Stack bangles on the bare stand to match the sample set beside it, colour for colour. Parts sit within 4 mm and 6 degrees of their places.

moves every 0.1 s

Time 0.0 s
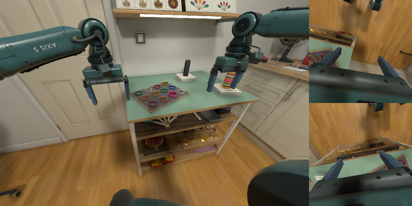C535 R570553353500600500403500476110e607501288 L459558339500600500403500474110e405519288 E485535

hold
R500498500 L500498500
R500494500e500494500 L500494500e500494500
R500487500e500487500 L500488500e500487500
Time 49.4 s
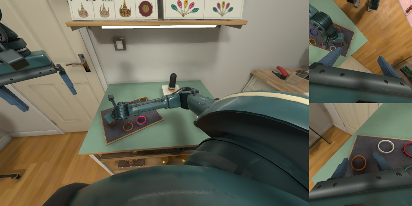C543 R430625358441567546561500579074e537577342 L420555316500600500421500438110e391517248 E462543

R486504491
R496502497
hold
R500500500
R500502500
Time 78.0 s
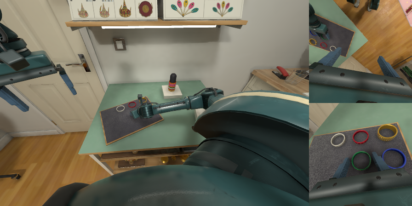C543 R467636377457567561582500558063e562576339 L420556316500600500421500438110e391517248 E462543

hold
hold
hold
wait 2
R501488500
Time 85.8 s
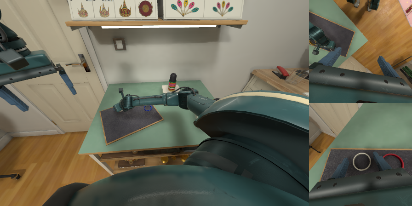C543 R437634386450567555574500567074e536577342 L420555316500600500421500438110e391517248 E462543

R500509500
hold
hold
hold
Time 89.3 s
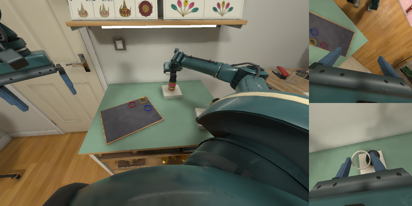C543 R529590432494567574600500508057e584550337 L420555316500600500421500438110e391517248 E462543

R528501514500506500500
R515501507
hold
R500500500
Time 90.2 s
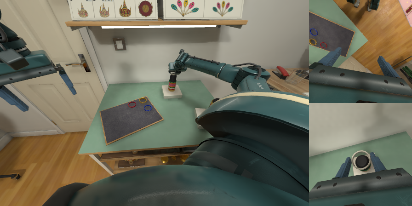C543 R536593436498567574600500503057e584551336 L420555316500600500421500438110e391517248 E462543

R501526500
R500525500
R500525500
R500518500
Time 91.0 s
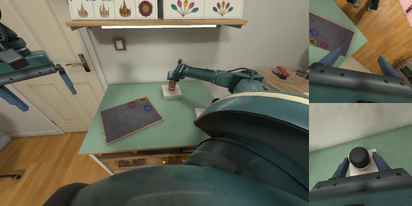C543 R536607436498567574600500503070e583554337 L420555316500600500421500438110e391517248 E462543

hold
hold
R500494490500499500504
R501488479
R502482469500498500500
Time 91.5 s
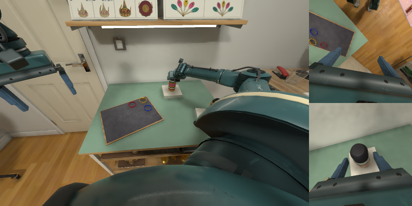C543 R537603430497567574600500504074e586552335 L420555316500600500421500438110e391517248 E462543

R499480463500497500500
R487487464500495500500
R473498468500493500500
R459510476499491500500
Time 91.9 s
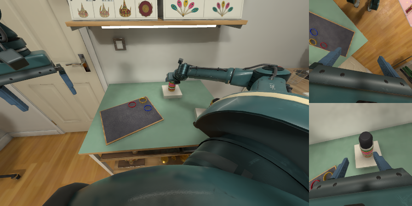C543 R529599416491567574599500512074e593548330 L420555316500600500421500438110e391517248 E462543

R451517482499490500500e483511513
R447520485500490500500
R445520485500490500500
R446522485500490500500
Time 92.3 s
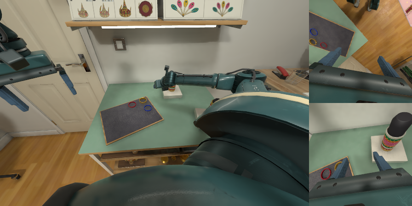C543 R507608410481567572597500526074e584554336 L420555316500600500421500438110e391517248 E462543

R447520486500490500500
R446521485500489500500
R446520485500489500500
R447520485500488500500
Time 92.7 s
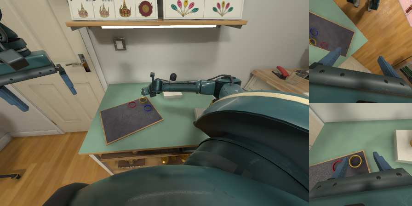C543 R484616404470567568591500541074e572562341 L420555316500600500421500438110e391517248 E462543

R447519485500488500500
R447519485500490501500
R449518485500492501500
R458514487500494500500
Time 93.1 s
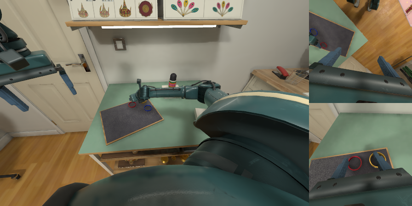C543 R463625398461567563585500553074e557570343 L420555316500600500421500438110e391517248 E462543

R469509491500495500500
R485504496
R495502499
R500500500
hold
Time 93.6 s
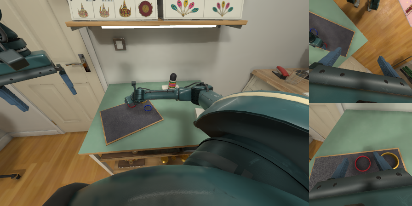C543 R457626396459567562583500556074e550572344 L420555316500600500421500438110e391517248 E462543

R500501500
R500509500
R500517499
R500521499
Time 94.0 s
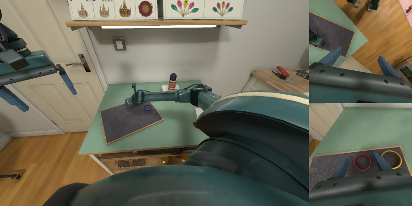C543 R457631396459567562583500556074e550574343 L420555316500600500421500438110e391517248 E462543

R500519500
R500514500
R500509500
hold
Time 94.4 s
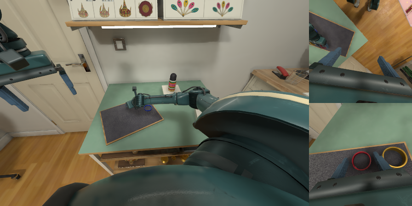C543 R457636396459567562583500556074e548576342 L420555316500600500421500438110e391517248 E462543

hold
R500500500
R500500500500500500480
hold
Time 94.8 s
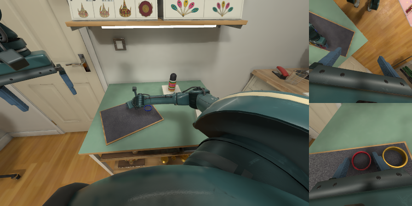C543 R457636396459567562583500556064e548577342 L420555316500600500421500438110e391517248 E462543

hold
hold
hold
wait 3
R501488500
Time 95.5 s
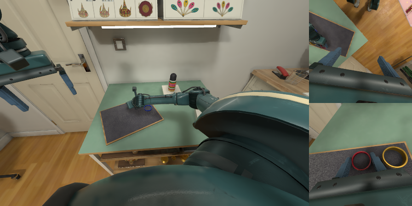C543 R457636396459567562583500556058e548577342 L420555316500600500421500438110e391517248 E462543

R502476500
R508465504
R515462508500501500500
R527462514500505500500
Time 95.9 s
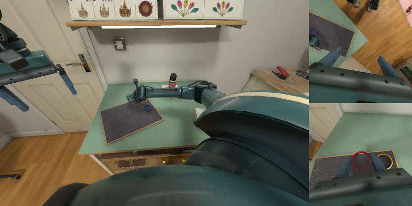C543 R461621398459567562584500555058e554570344 L420555316500600500421500438110e391517248 E462543

R536467519500509500500
R543470522500511500500
R544471523500510500500
R546471524500510500500
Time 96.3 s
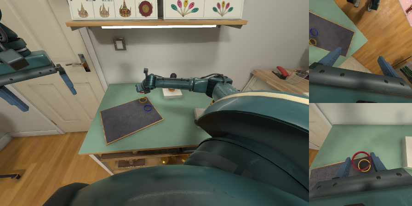C543 R479608407469567568591500542058e565563344 L420555316500600500421500438110e391517248 E462543

R546472524500510500500
R546472524500509500500
R547472525500510500500
R547474525500511500500
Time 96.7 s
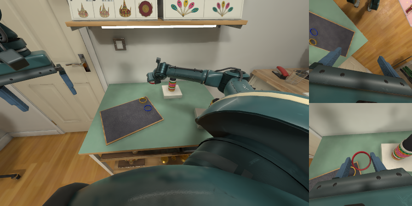C543 R496598416477567571595500530058e575556341 L420555316500600500421500438110e391517248 E462543

R549477525500512500500
R550483526500511500500
R552487527500510500500
R551494527500509499500
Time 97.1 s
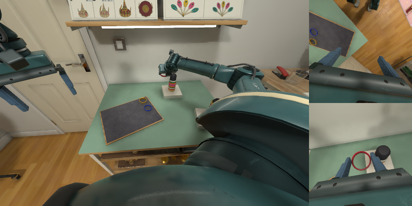C543 R520590428490567574599500513058e581551338 L420555316500600500421500438110e391517248 E462543

R550498526500509500500e510491495
R541501521500508500500
R530500515501506500500
R516501507
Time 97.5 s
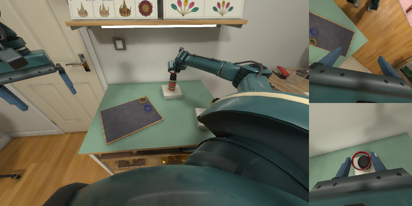C543 R536589436498567574600500503058e584549337 L420555316500600500421500438110e391517248 E462543

R506501503500502500500
hold
hold
hold
hold
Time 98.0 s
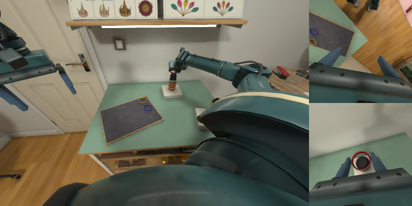C543 R536590436498567574600500502058e584549337 L420555316500600500421500438110e391517248 E462543

R500511499
R500522499
R500530500
R500529500
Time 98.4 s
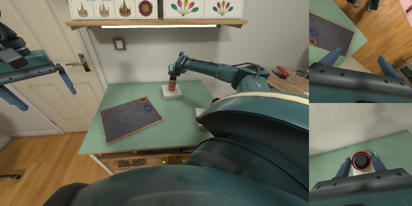C543 R536597436498567574600500502058e584550337 L420555316500600500421500438110e391517248 E462543

R500523500
R500514500500499500512
R500507500
R500502500500500500500
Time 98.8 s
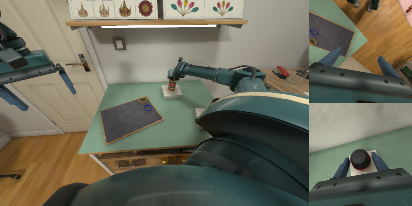C543 R536604436498567574600500503070e583552337 L420555316500600500421500438110e391517248 E462543

hold
hold
hold
R500495491500499500504
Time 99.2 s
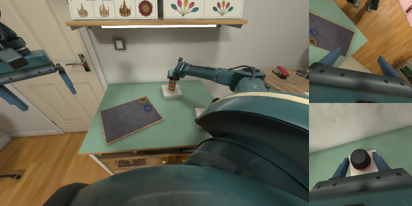C543 R536604436498567574600500503070e583552337 L420555316500600500421500438110e391517248 E462543

R500489481500498500500
R501483470500497500500
R500482465500497500500
R492487465500496500500
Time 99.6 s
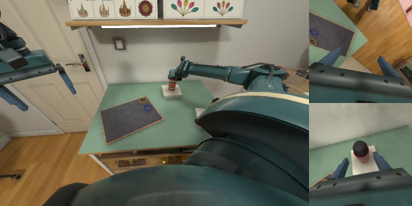C543 R536597423495566575600500507074e591548331 L420555316500600500421500438110e391517248 E462543

R481497470499494500500
R467512478499492500500
R458523487500492500500
R453529491500492500500
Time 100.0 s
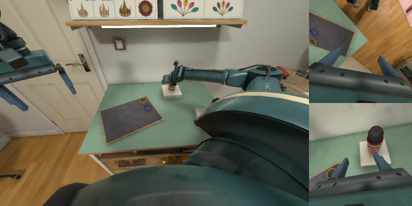C543 R522603415487567573598500518074e590549332 L420555316500600500421500438110e391517248 E462543

R453529491500492500500
R453528491500492500500
R453528491500491500500
R452526491500491500500
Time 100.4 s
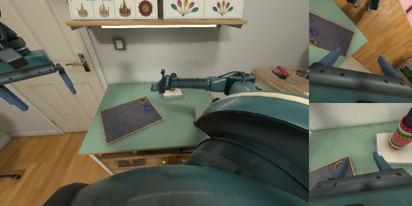C543 R502615412478567571596500529074e580557338 L420555316500600500421500438110e391517248 E462543

R452524490500491500500
R451523490500492500500
R454520491500493500500
R462514492500494500500
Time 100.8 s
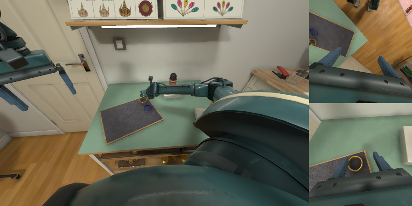C543 R482624408471567568592500540074e566566342 L420555316500600500421500438110e391517248 E462543

R473509494500495500500
R485504497
hold
hold
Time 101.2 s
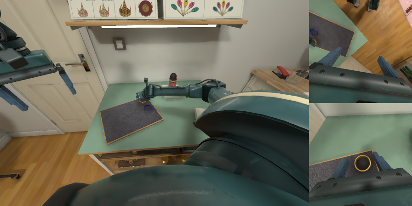C543 R477626407468567567590500543074e561568343 L420555316500600500421500438110e391517248 E462543

R500500500
R500502500
R500513500
R501524500
R501524499e494507498
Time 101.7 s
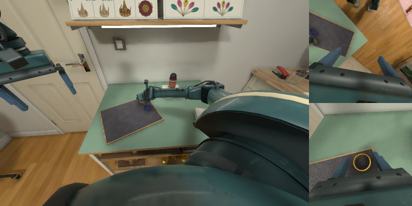C543 R477631407468567567590500543074e560570342 L420555316500600500421500438110e391517248 E462543

R500515499
R499507500
R500503500
hold
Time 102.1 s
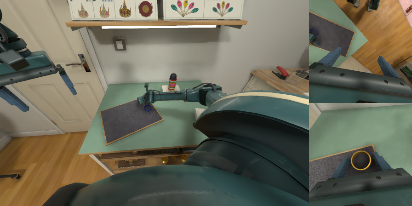C543 R477635407468567567590500543074e559572342 L420556316500600500421500438110e391517248 E462543

R500499500500500500480
hold
hold
hold
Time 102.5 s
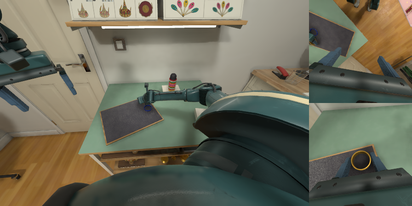C543 R477635407468567567590500543058e559572342 L420556316500600500421500438110e391517248 E462543

hold
hold
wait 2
R501490500
R502478500
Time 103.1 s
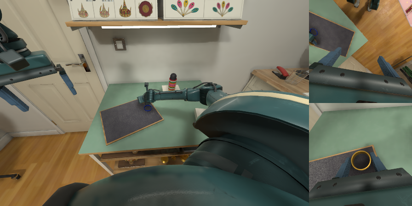C543 R477633407468567567590500543058e559571342 L420556316500600500421500438110e391517248 E462543

R505466503
R510462505500501500500
R519459510500504500500
R527461513500507500500
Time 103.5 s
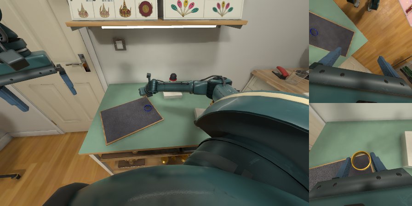C543 R483617410471567568592500539058e565564343 L420556316500600500421500438110e391517248 E462543

R534462517500508500500
R536463518500508500500
R537464519500508500500
R538465519500508500500
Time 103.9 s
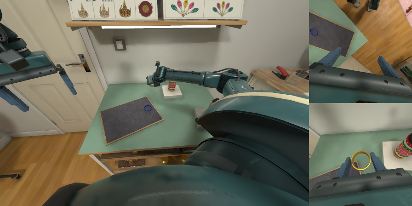C543 R498601417479567571596500528058e574556342 L420556316500600500421500438110e391517248 E462543

R541468520500509500500
R543471522500509500500
R545478523500509500500
R547484525500509500500
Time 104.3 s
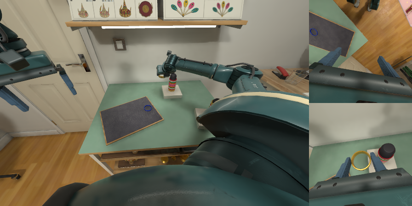C543 R516590426488567573599500516058e581551339 L420556316500600500421500438110e391517248 E462543

R548493525500509500500
R547498524500509500500
R538501519501508499500
R528501513501506499500
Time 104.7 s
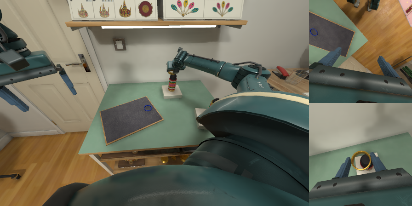C543 R534589435497567574600500504058e584549337 L420556316500600500421500438110e391517248 E462543

R515501507
hold
hold
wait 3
R499500500
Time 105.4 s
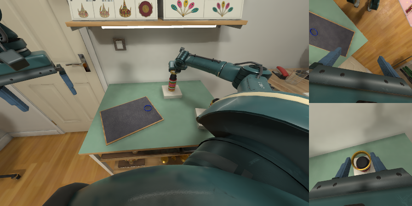C543 R536589436499567575600499503058e584549336 L420556316500600500421500438110e391517248 E462543

hold
hold
hold
R500509500
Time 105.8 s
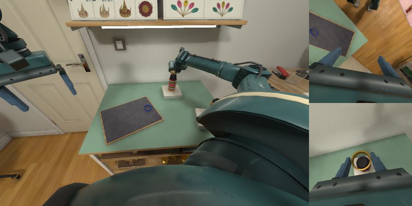C543 R536589436498567575600499503058e584549336 L420556316500600500421500438110e391517248 E462543

R501519500
R501526500
R500524500
R500519500
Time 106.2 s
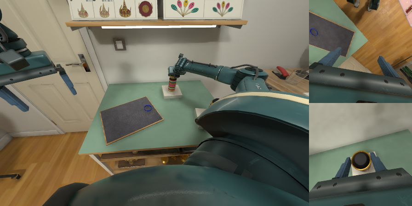C543 R536599436498567575600499503058e584552337 L420556316500600500421500438110e391517248 E462543

R500512500500500501512
R500505500
R500502500499500500500
hold
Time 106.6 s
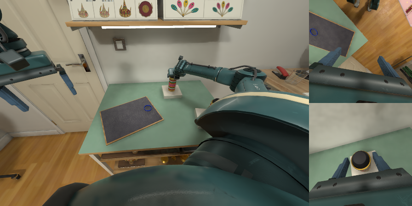C543 R536602436498567574600500503070e583552337 L420556316500600500421500438110e391517248 E462543

hold
hold
R500494489500500500540
R501489477
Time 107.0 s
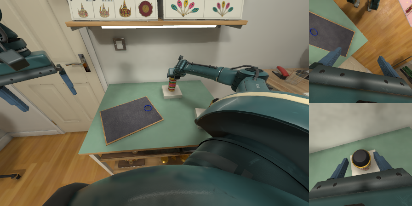C543 R536600433498567574600500503081e584552336 L420556316500600500421500438110e391517248 E462543

R502483465
R502480458
R502477454
R502477453
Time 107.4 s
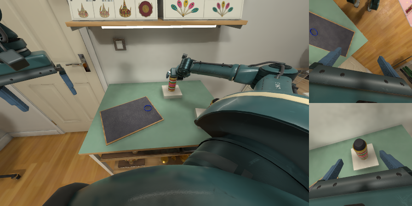C543 R537591416498567574600500503110e594545329 L420556316500600500421500438110e391517248 E462543

R502477452
R502478454
R502482462
R501486471
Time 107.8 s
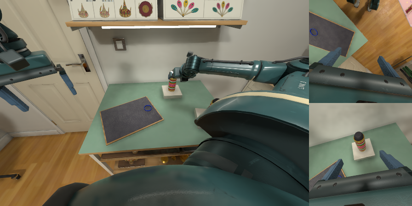C543 R537583399498567574600500503110e602538320 L420556316500600500421500438110e391517248 E462543

R501492484e507499492
hold
hold
hold
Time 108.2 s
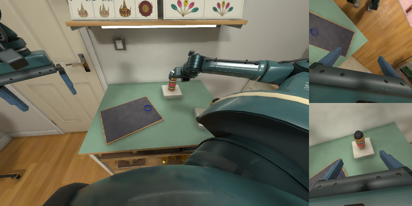C543 R538581396498567574600500503110e604538317 L420555316500600500421500438110e391517248 E462543

hold
hold
hold
hold
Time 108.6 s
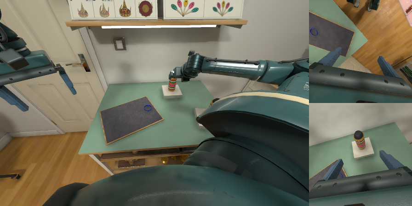C543 R538581396498567574600500503110e604538318 L420555316500600500421500438110e391517248 E462543

hold
hold
hold
hold
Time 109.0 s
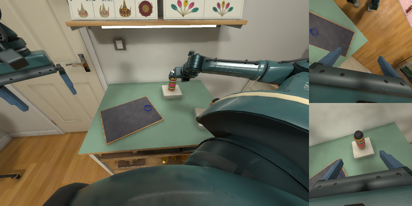C543 R538581396498567574600500503110e604538318 L420555316500600500421500438110e391517248 E462543

done
